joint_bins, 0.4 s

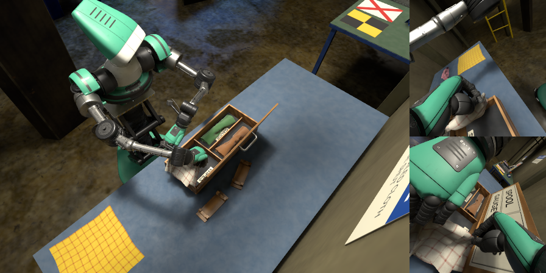R joints 96 13 -73 41 110 -84 -70, 625 -36 1010, 6 0 -100, -12 99 0, 0, tips 17 42 125, 22 53 126, 5 45 123, -12 47 121, -28 49 109. L joints 81 22 -60 91 88 -78 -19, 482 -58 1012, -4 -1 -100, -12 99 0, 0, tips 12 -59 117, 20 -51 122, 3 -65 124, -12 -58 121, -27 -60 109. Torso joints 238. Base. Camera 1064 -425 2069, -40 40 -82, 69 73 2

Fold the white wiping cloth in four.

119 125 128 137 123 140 124 0 128 128 128 128 128 128 128 128 128 128 128 128 128 128 128 117 143 130 139 128 131 120 0 128 128 128 128 128 128 128 128 128 128 128 128 128 128 128 128 128 128 128
